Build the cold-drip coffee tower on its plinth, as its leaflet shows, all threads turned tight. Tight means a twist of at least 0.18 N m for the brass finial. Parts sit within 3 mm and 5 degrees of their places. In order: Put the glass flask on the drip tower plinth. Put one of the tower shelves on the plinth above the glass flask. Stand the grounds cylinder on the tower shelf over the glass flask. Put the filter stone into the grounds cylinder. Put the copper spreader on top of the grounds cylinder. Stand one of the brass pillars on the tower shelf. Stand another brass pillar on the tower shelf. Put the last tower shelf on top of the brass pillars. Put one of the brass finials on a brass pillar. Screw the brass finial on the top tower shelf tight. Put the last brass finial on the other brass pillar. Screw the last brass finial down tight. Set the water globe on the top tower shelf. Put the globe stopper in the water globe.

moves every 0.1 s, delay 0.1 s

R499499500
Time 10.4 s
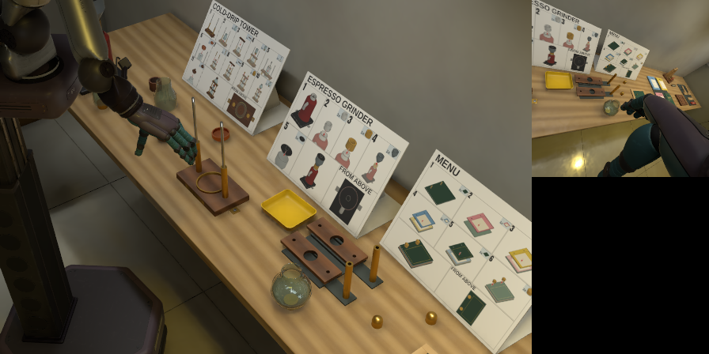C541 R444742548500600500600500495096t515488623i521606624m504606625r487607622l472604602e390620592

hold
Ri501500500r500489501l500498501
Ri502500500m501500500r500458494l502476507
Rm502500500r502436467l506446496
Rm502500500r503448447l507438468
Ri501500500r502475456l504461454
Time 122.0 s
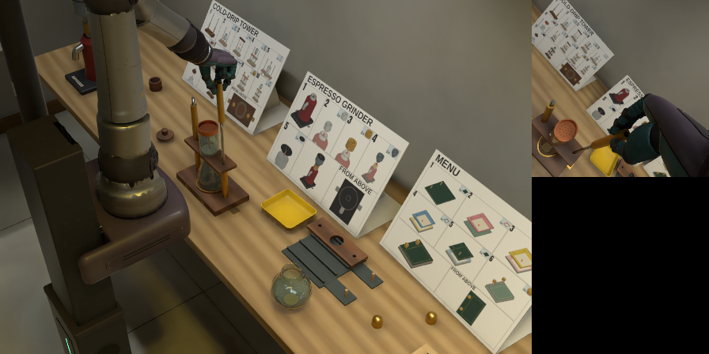C541 R468747620506600500562496579006t515534624i523551625m506559625r490543556l478542551e431638532

hold
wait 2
R500500499
R500501499
R500503499
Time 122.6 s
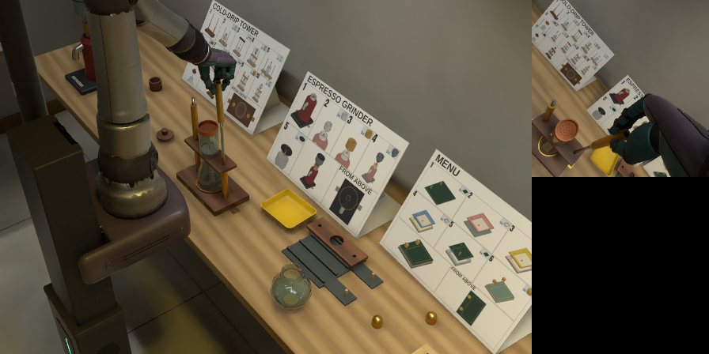C541 R467747620506600501562496579006t515534624i523551625m506559625r490543556l478542551e431638531

R500505498
hold
hold
hold
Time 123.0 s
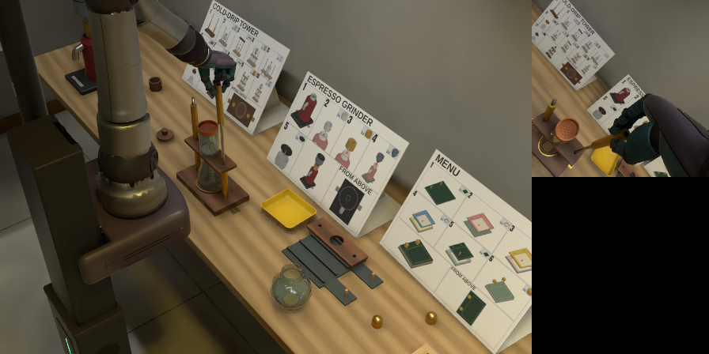C541 R467748620506600500562496579006t515534624i523551625m506559625r490543556l478542551e431639533

hold
R501501499
R501503500
R501508500
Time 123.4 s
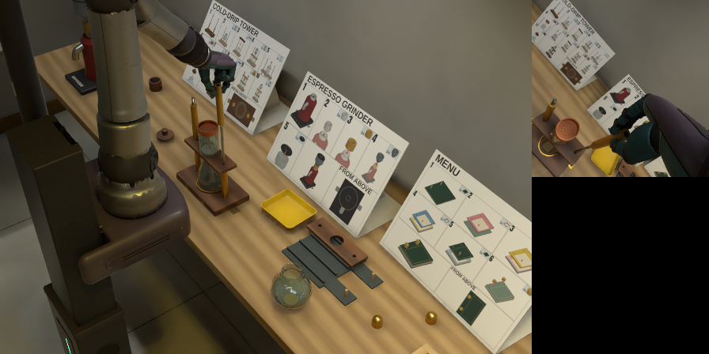C541 R467749620506600501562496579006t515534624i523551625m506559625r490542556l478542551e431639533

R500511499
R500509498
R500505498t500510497i500499500
hold
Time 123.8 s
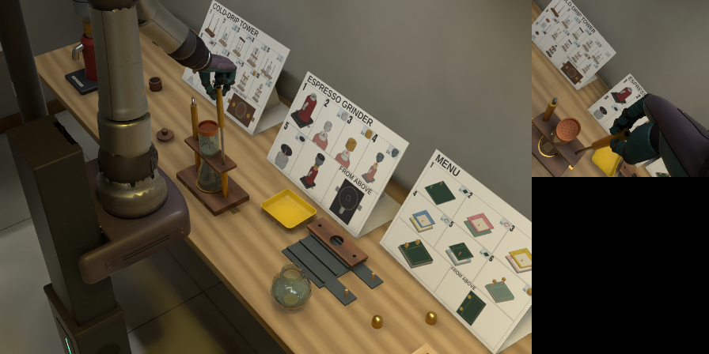C541 R467751620506600501562496579006t515534624i523551625m506558625r490543556l478542551e432639536

hold
hold
R500499498
R500496497
hold
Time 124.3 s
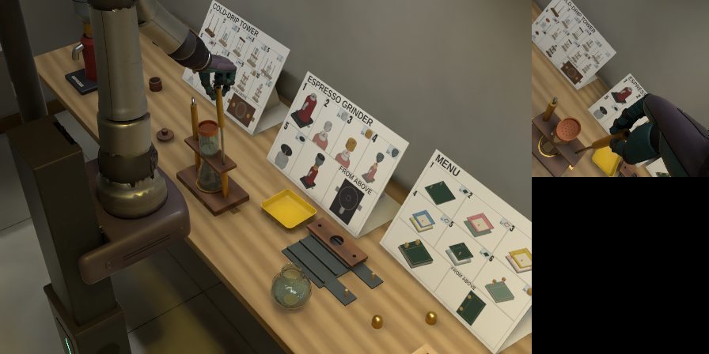C541 R467751620506600501562496579006t515533624i524551625m506558624r490543556l478542551e432639536

R500496498
hold
hold
hold
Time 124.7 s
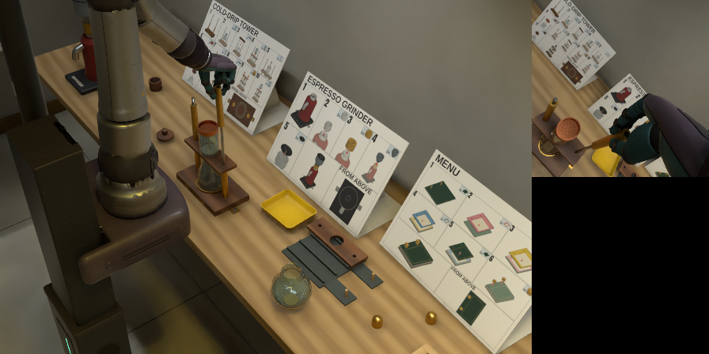C541 R467750620506600501562496579006t515533624i524551625m506558624r490543556l478542551e432639535

hold
R501500498
R501502498
R501504498
R500506499
hold
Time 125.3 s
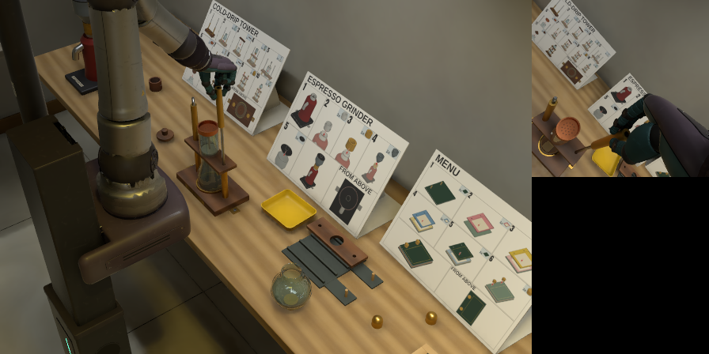C541 R468751620506600500562496579006t515533624i524551625m506558624r490542556l478542551e432639535

hold
R500500498
hold
hold
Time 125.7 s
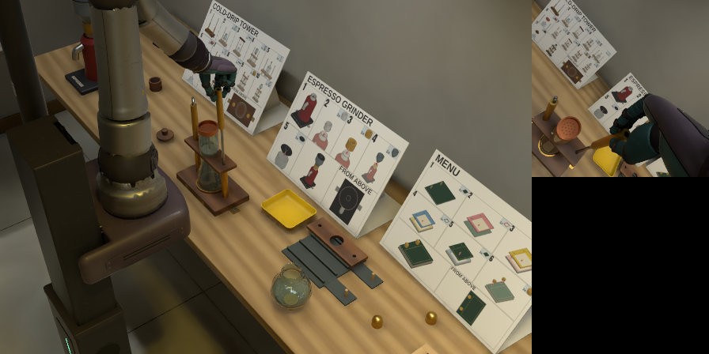C541 R468752620506600501562496579006t515533624i524551625m506558624r490543556l478542551e432639536

hold
R502511499500500501500e505502511
R504523499500500503500
R504532498
R503533498
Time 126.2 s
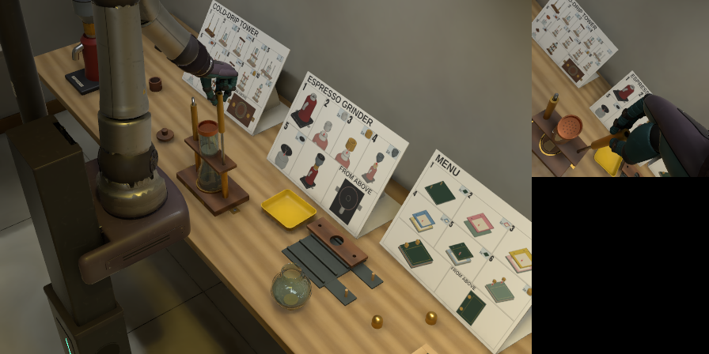C541 R468757620504600500562497579006t515533624i524551625m506558624r490543556l478542551e433640539

R500533498
R499534498e512511532
R500536498
R500537498
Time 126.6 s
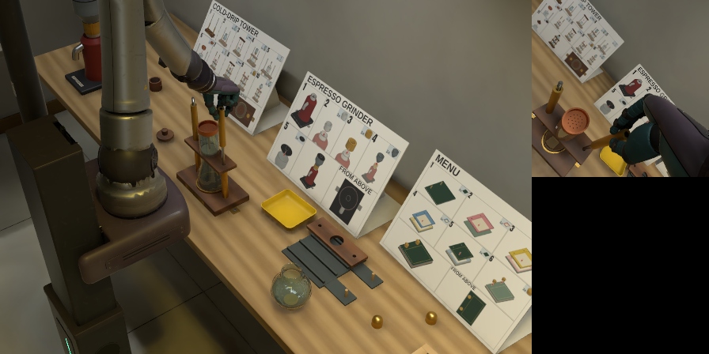C541 R468768620503600500562498579006t515533624i524551625m506558624r490543556l478542551e433643551

R500537499
R499534499t498511497
R499528499
R499517499
